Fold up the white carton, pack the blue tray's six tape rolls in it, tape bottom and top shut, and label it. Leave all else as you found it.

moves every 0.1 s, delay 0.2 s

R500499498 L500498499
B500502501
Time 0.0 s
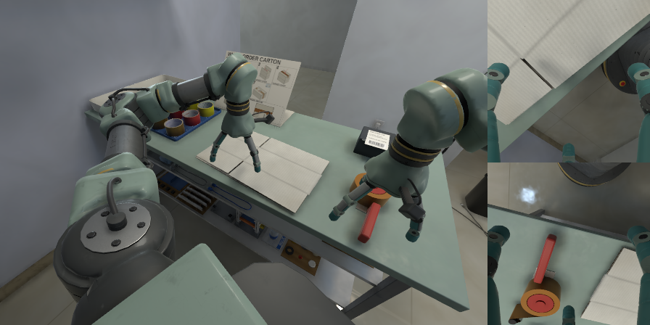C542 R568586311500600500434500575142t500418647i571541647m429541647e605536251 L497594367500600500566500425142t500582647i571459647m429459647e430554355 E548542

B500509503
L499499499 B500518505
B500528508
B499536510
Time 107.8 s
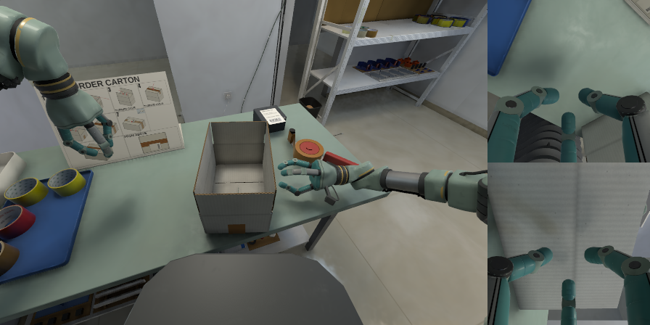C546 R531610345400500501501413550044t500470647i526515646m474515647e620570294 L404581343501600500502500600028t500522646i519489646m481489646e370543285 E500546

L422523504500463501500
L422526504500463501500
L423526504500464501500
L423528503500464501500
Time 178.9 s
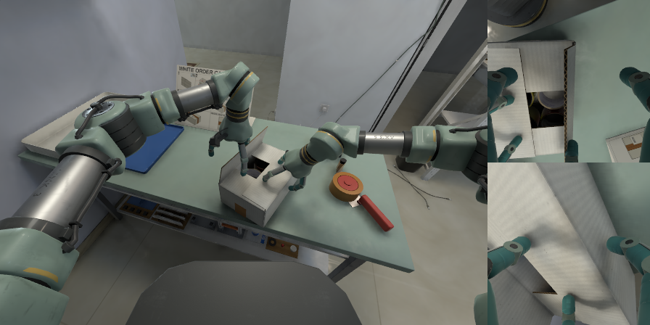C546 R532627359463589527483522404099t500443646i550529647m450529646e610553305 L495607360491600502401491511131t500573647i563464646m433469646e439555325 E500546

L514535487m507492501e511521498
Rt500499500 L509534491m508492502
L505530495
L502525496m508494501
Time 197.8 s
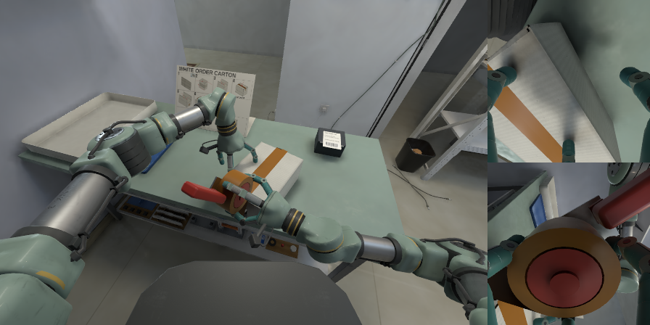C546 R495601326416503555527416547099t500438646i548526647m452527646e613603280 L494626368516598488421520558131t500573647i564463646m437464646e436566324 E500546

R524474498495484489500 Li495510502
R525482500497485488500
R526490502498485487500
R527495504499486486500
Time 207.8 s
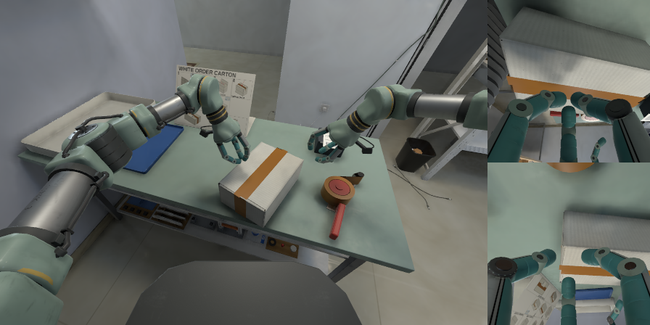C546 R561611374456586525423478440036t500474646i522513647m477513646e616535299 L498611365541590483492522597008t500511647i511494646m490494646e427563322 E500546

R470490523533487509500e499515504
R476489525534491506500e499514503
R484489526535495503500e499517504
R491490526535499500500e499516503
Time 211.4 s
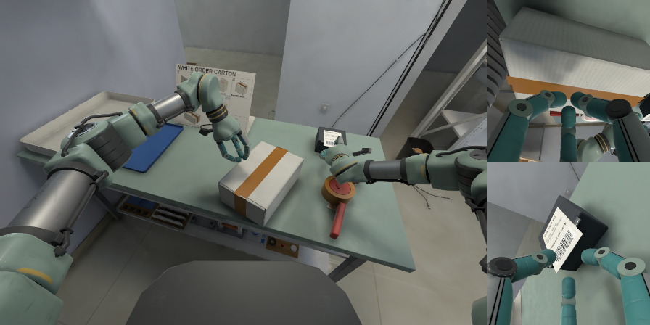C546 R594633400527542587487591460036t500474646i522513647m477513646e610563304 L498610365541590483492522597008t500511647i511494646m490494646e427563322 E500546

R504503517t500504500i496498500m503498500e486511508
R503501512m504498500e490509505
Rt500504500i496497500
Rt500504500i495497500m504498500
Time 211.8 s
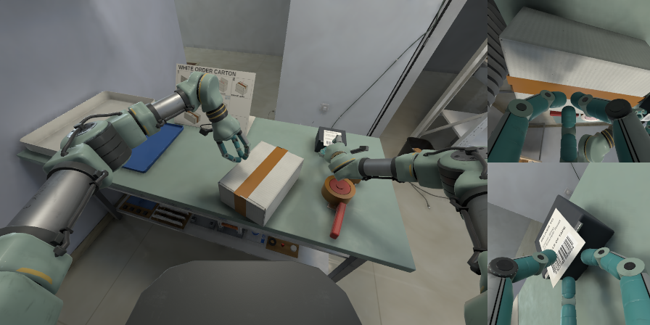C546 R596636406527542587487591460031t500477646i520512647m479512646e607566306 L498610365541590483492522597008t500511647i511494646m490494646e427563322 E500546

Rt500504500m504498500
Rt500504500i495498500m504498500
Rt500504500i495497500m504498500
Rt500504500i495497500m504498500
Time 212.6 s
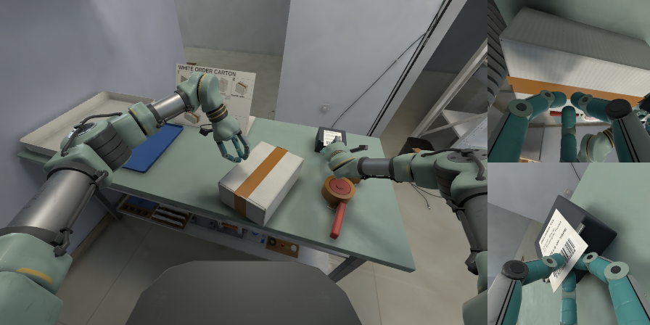C546 R596636406527542587487591460011t500486646i510506647m487507647e607567306 L498610365541590483492522597008t500511647i511494646m490494646e427563322 E500546

Rt500501500i495497499m504497500
Rt500499500m505498500
Rm505497500
Rt500508497i490495494m508495495
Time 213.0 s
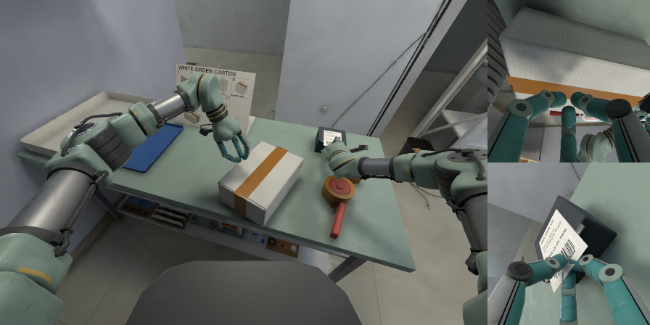C546 R596636406527542587487591460004t500488647i507504648m492505647e607567306 L498610365541590483492522597008t500511647i511494646m490494646e427563322 E500546

Rt500521488i476486480m523487481
Rt500531479i465480464m534481465
R499498498t500532476i463479460m535480461
R497492494m535481463
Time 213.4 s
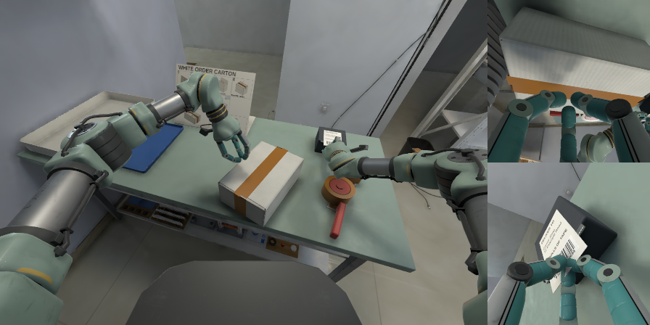C546 R597636406527542587487591460000t500490646i505502646m495502645e607566306 L498610365541590483492522597008t500511647i511494646m490494646e427563322 E500546

R496484489499500500500i464480461
R495475485497500501500
R494466481495500501500
R495458483493500502500
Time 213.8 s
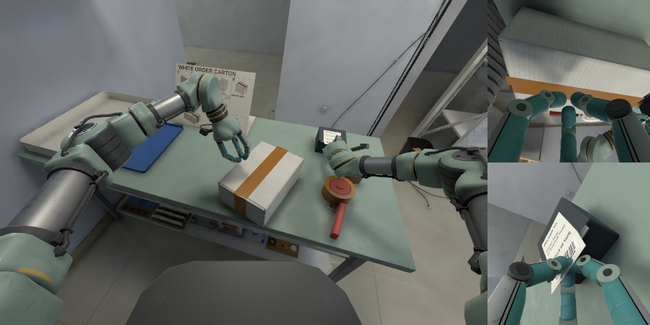C546 R596633404527543586487590459000t500491645i504501645m495502645e609564304 L498610365541590483492522597008t500511647i511494646m490494646e426563322 E500546

R493455483491500503500e514466492
R486452482490502505500e512466493
R476450480491504508500e505466496 Le504499501
R462449476491507510500
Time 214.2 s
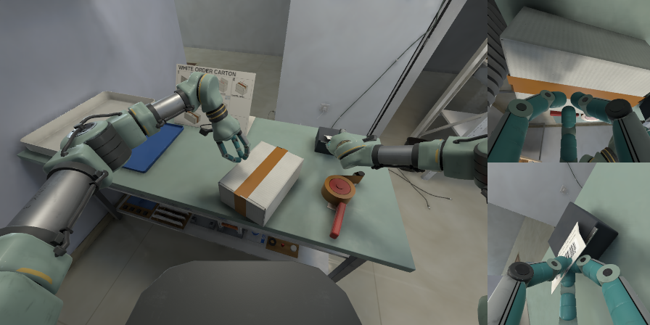C546 R594621400526549583485587453000t500492645i504501645m495502645e613555302 L498610365541590483492522597008t500511647i511494646m490494646e427563322 E500546

R452449473492509512500
R443451471492510512500
R440454469491510513500
R437459467489510512500
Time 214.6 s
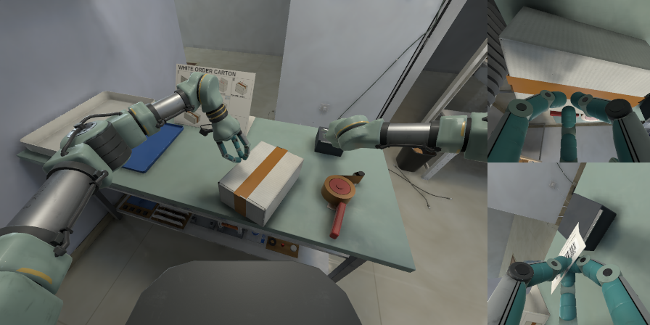C546 R583606392525560576472580447000t500492645i504501645m495502645e614544301 L498610365541590483492522597008t500511647i511494646m490494646e426562322 E500546

R436464464487509511500e464459517
R435470462485509510500e458458517
R434475459483508509500
R435482457481508507500
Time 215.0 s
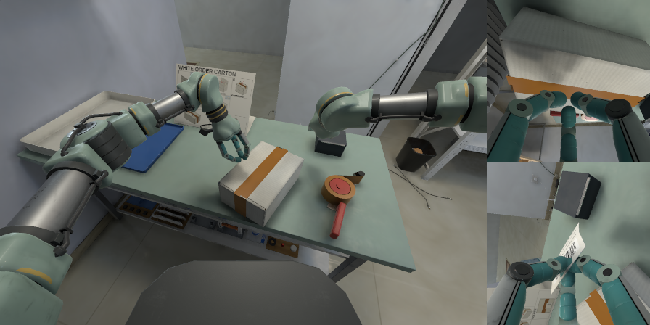C546 R561593380523573564455567441000t500492645i504501645m495502645e604528306 L498610365541590483492522597008t500511647i511494646m490494646e427562322 E500546

R435489454479507506500
R439497453477506503500
R445504454476504501500
R462506466482502500500
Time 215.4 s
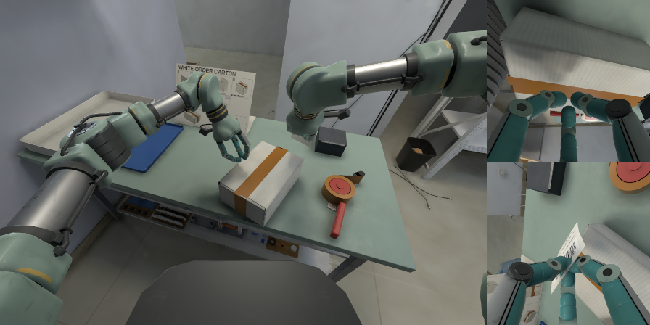C546 R543589368522585548446552433000t500492645i504501645m495502645e593519310 L498609365541590483492522597008t500511647i511494646m490494646e427562322 E500546

R479503480489501500500
hold
R499499497
hold
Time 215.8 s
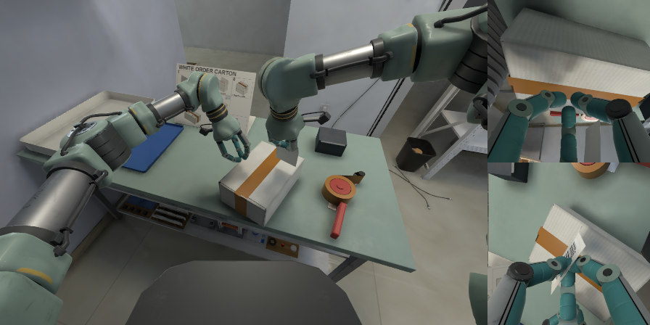C546 R531591357523592530444538426000t500492645i504501645m495502645e580514313 L499609365541590483492522597008t500511647i511494646m490494646e427562322 E500546

hold
hold
hold
R501499499
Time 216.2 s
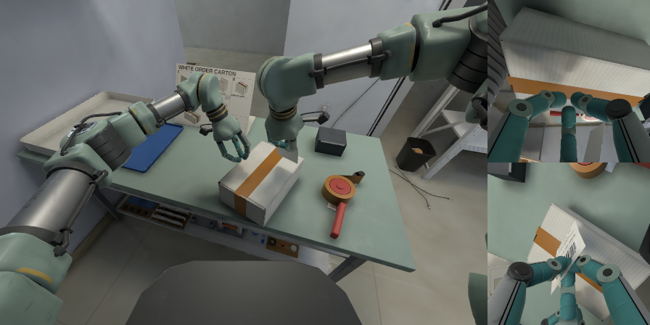C546 R531591357523593530444538426000t500492645i504501645m495502645e579514313 L498609365541590483492522597008t500511647i511494646m490494646e427562322 E500546

hold
hold
hold
R500499499
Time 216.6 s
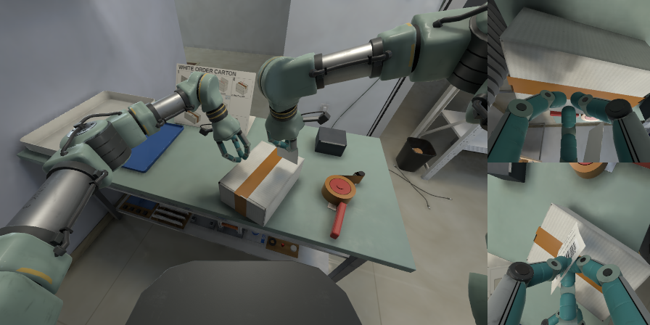C546 R531591357523593530444538426000t500492645i504501645m495502645e579514313 L498609365541590483492522597008t500511647i511494646m490494646e427562322 E500546

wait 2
R495512502
R490524504
R489532503 L502498499
R490531498 L504498500
R491527492 L512495501500500499500
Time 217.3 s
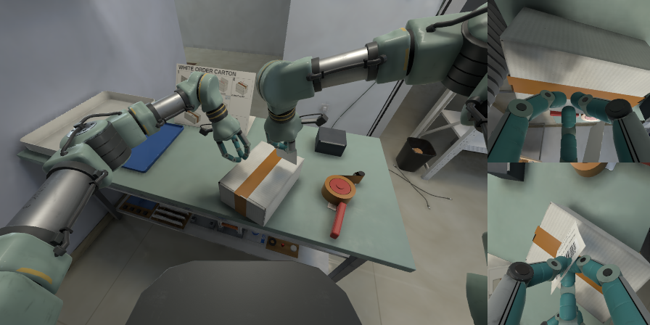C546 R530594358523593530444538426000t500492645i504501645m495502645e578516314 L498609365541590483492522597008t500511647i511494646m490494646e427562322 E500546

R490524486 L521493502499499498500
R489523483i464480462 L530492504
R489522483t500529478 L536495506499499498500
R489523483 L545501508
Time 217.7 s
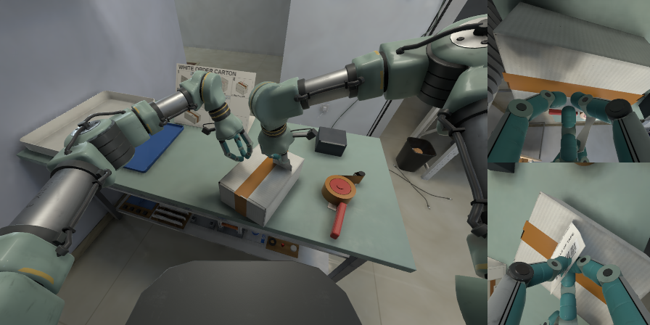C546 R527605356523593530444538426000t500492645i504502645m495502645e574522318 L503608366542589483492523597008t500511647i511494646m490494646e432561323 E500546

R489524484 L552508508
R492523488 L558516502
R495520492 L559522494
R498515495 L548528488
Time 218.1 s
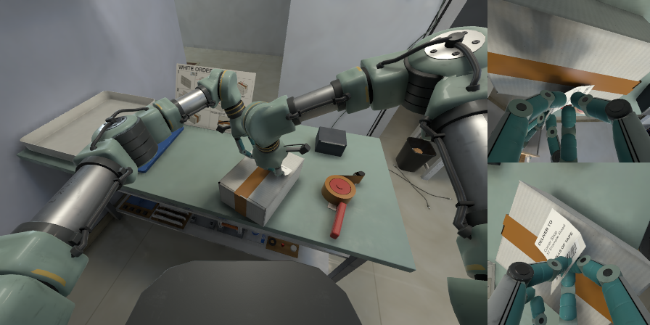C546 R523612352523593530444538426000t500492645i504502645m495502645e570526320 L517609369544588482492524597008t500511647i511494646m490494646e449561324 E500546

R499509497 L533530487
R499505498 L516528490
L506522493
L500514496
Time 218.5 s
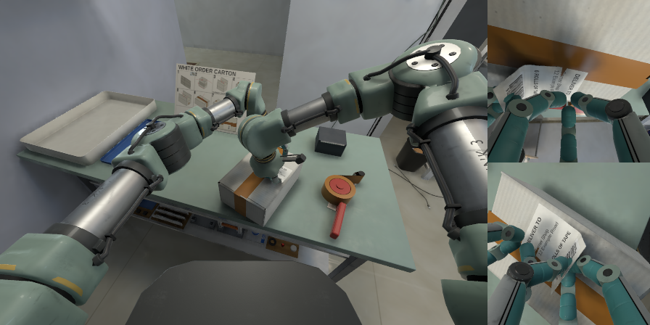C546 R522617350523593530444538426000t500492645i504502645m495502645e569529321 L531617367544588482492524597008t500511647i511494646m490494646e459564323 E500546

hold
Lt500503501
Lt500504502i502501501
Lt500505503i502501502
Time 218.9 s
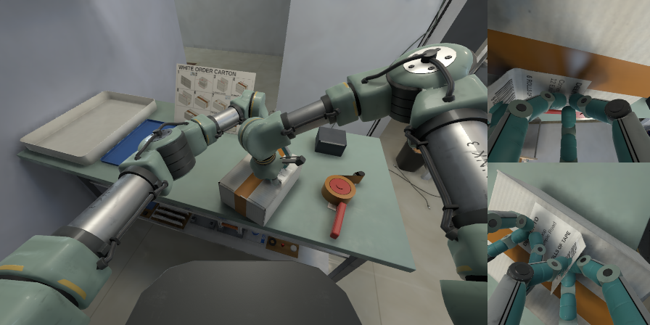C546 R522619350523593530444537426000t500492645i504502645m495502645e569530321 L533622366544588483492523597006t500509645i509493646m490494646e461567322 E500546

Lt500506503
R500499499 Li503501502
Lt500507503i504501502
Lt500507504
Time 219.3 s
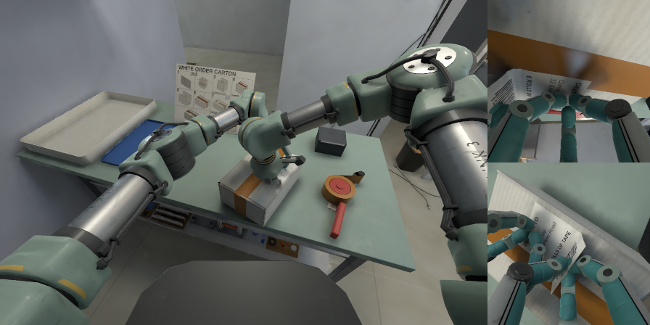C546 R522618350523593530444537426000t500492645i504502645m495502645e569530321 L533622366544588483492523597005t500509645i508494646m490494646e461567322 E500546

Lt500508504i505500502
R500499499
Lt500509504i506500502
Ri465480461m534481463
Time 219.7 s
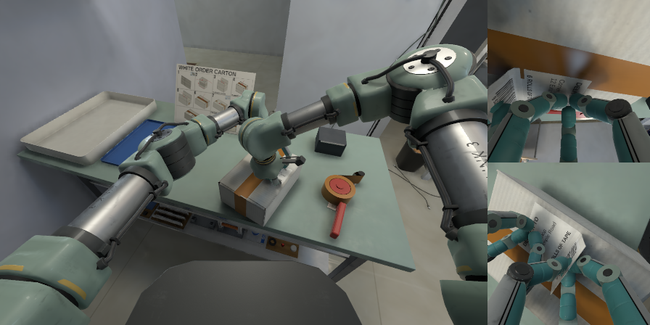C546 R522619351523593530444537426000t500492645i504502645m495502645e569530321 L533621366544588483492523597005t500509645i508494646m490494646e461567323 E500546

Rt500528478m533481463 Lt500510505i507500503
Ri466480462
Ri467480462m532481464 Lt500511505i508500503
Rt500527478i468480462m531481464
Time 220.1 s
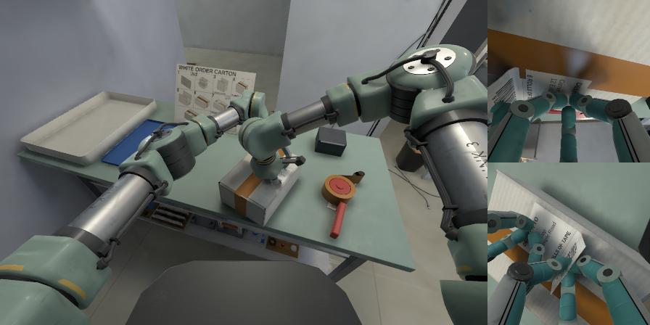C546 R522619351523593530444538426000t500492645i504502645m495502645e569530321 L533621366544588483492523597005t500510645i508494646m490494646e461567323 E500546

Ri469480462m530481464 Lt500512505
Rt500526478 Li508499503
Rt500515489i482487481m518487482 Li509499503
Rt500500498i502497498m498498498 Lt500513505
Rt500495500i508501501m492501501
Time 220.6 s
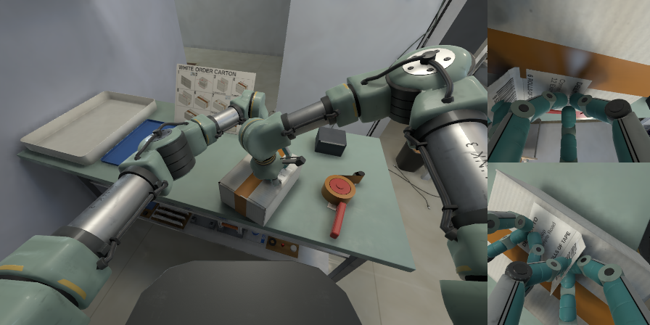C546 R522619351523593530444537426000t500492644i504502644m495502644e570531321 L533621366544588483492523597005t500510646i509495646m490494646e461567323 E500546

Rt500494500i509501501m491501501 Lt500514505i510499503
Rt500495500i510502501m492502501 Li510498503
Rt500493501i513505502m492504501 Lt500514505
R499498496t500495502i514507503m493506502
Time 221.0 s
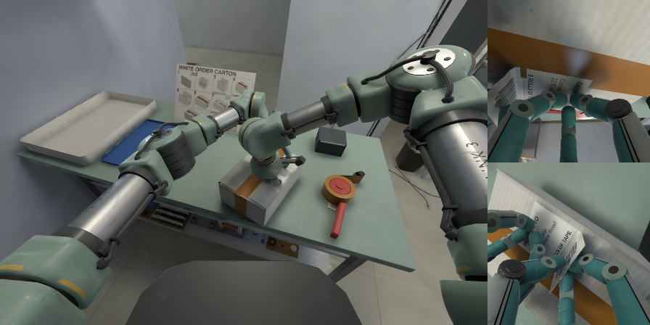C546 R522619351523593530444538426009t500485644i508503643m487503644e570531321 L533621366544588483492523597006t500511646i510495646m490494646e461567323 E500546

R495497490t500497502i514508504m496505502 Lt500515505
R490496484i512507505 Lt500515506
R487496479t500500501i510505504m500501501 Li510498504
R484495477m501501500
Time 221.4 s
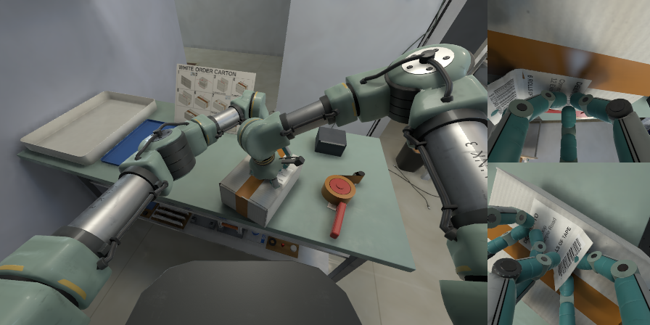C546 R521619350523593530444538426023t500480646i515509645m481509646e569530321 L533621366544588483492523597007t500511646i510494646m490494646e461567323 E500546

R483495476i501502500
R489496479i496498498m502500500 L496504498
R502494481i495497498 L493498495i509500503
R516490482 L489493490
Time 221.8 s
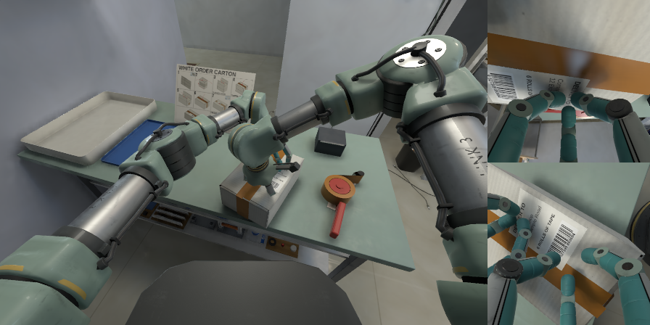C546 R516617343523593530444538426028t500480646i521512648m482510646e563527322 L533621366544588483492523597009t500512647i511494647m490494646e461567323 E500546

R525487481 L481494480t500512504i507499503
R528485480i498499500 L479499475t500507502i503499501
R528484480t500501500m501500500 L483508478t500502500i495500498
R532485482 L489511484t500498499i492501497
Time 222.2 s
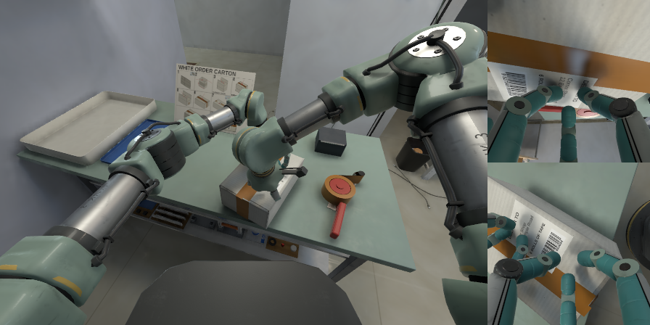C546 R522614336522593530444538426024t500480646i518510646m483509646e568522319 L529619361544588483491523597021t500523651i519493650m490494646e451568323 E500546

R543485487 L492503488t500496499
R555486493 L490497484t500496499
R564486497 L484496476t500496499
R567487497 L481499473t500496499
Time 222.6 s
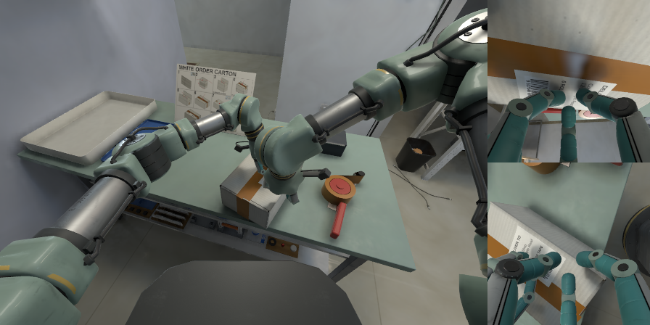C546 R535609332523593530444538426022t500481646i517509647m483509646e581518315 L526620357544588484491522597013t500518649i512494647m490494646e445570323 E500546

R566486496 L485507479t500496499
R557487496 L491512487t500497499
R538491497 L496510495t500498499
hold
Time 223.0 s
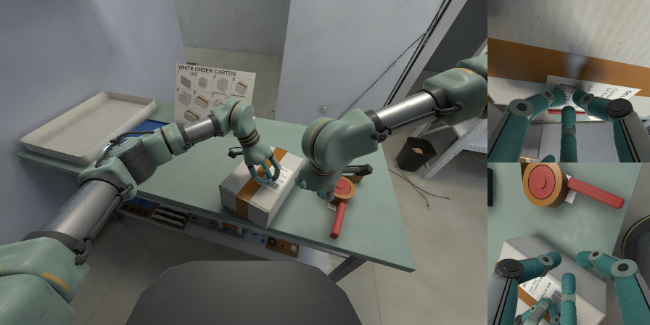C546 R556605331522593530444537426022t500481646i517509647m483509646e604518303 L522621351544588483491523597008t500512647i511494647m490494646e437573322 E500546

R506498500 Li501499501
Lt500503501
Lt500504502
Rt500497500i503502500m498502500 L498505497t500508502i506498501m497499500
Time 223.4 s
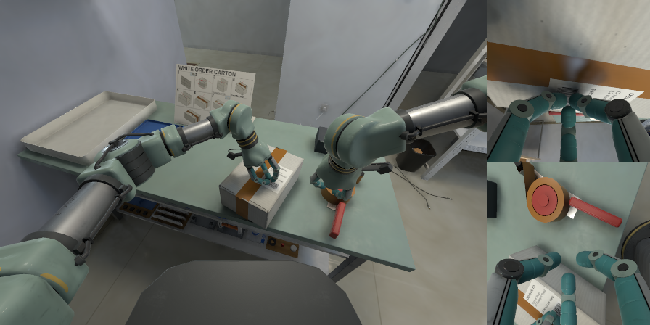C546 R560605331522593530444537426022t500481646i517509647m483509646e608519300 L521622351544588483492523597005t500509645i508494646m490494646e436573322 E500546

R505496500t500488500i510506500m490506500 L492493498t500519503i515493502m490494501
R511494502t500481500i516510500m484509500 L482477501t500531502i526488501m483490500
R517491504t500485500m486508500 L465466506t500539501i533483500m480488500
R519489505i508505500 L452462509t500525499i520489499
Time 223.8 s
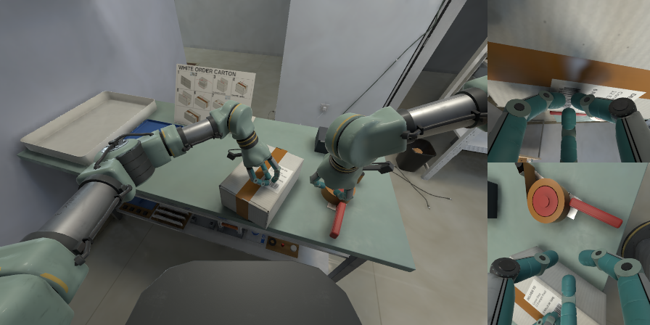C546 R561604332523593530444538426035t500474646i522512647m479512646e609519299 L520621351544588483492523597018t500517645i514491646m485491647e436573322 E500546

R520488505 L442465510t500504500i505496500
R520488504 L438467511t500493500i496501500
R520489504 L436469511t500491501
R520489504 L437469511i497502500
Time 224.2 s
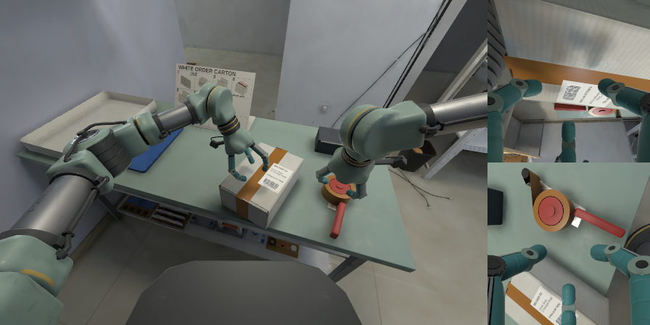C546 R569601333523593530444537426059t500462646i532519647m467519646e616519293 L503609354544588483491523597066t500543646i536479646m467481646e422565321 E500546

R515492503 L452477508
R509495502 L472486504
L489494501
R501498500
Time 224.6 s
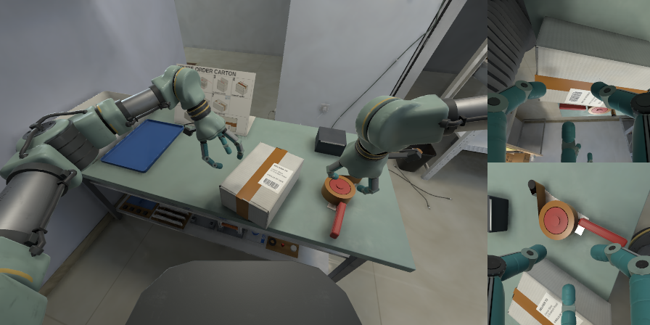C546 R574599335523593530444537426060t500462646i532519647m467519646e620519289 L488602358544588483491523597060t500538647i533481646m467481646e412559319 E500546

hold
hold
hold
hold
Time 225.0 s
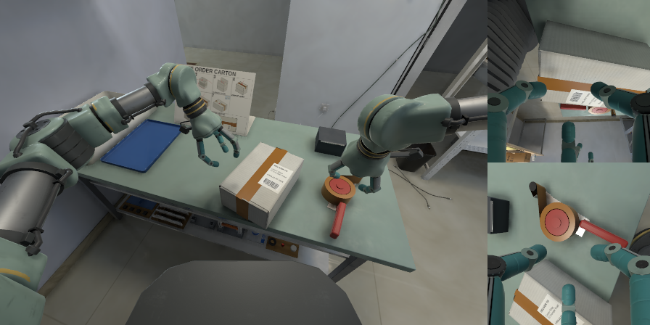C546 R575598335523593530444537426060t500462646i532519647m467519646e620520288 L486601358544588483491523597060t500538647i533481646m467481646e411558318 E500546

R498498498
hold
hold
hold
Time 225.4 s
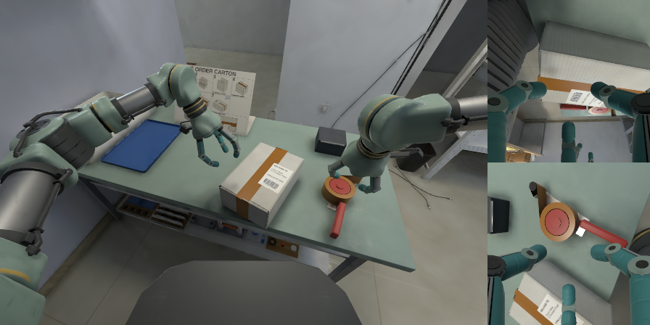C546 R574598335523593530444538426060t500462646i532519647m467519646e620520288 L486601358544588483491523597060t500538647i533481646m467481646e411558318 E500546

hold
hold
hold
hold
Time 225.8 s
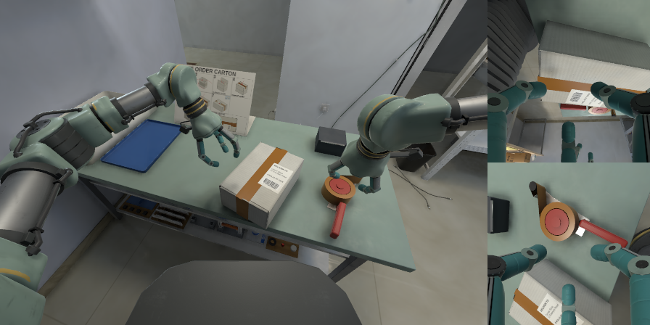C546 R574598335523593530444538426060t500462646i532519647m467519646e620519288 L486601358544588483491523597060t500538647i533481646m467481646e411558318 E500546

done
